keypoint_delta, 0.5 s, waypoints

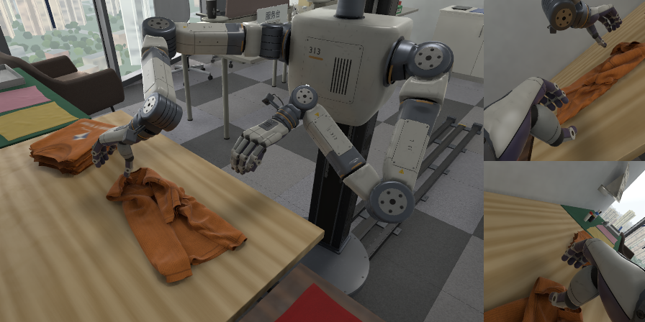R -334 486 710, -25 97 0, -93 -25 27, 62, tips 15 8 125, 21 85 125, 4 85 125, -13 86 122, -26 83 111. L 7 479 705, -34 91 -26, 71 42 56, 44, tips 14 -17 124, 21 -76 125, 4 -76 125, -13 -77 122, -28 -78 109. Base. Camera 1387, 0 55 84, 100 0 0

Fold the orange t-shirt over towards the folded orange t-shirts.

R505499501500499517509501515t500500500i500500500m500500500r500500500l500503500 L500501500504502503497498498t500500500i500501500m500500500r500501500l500500500 B500500500
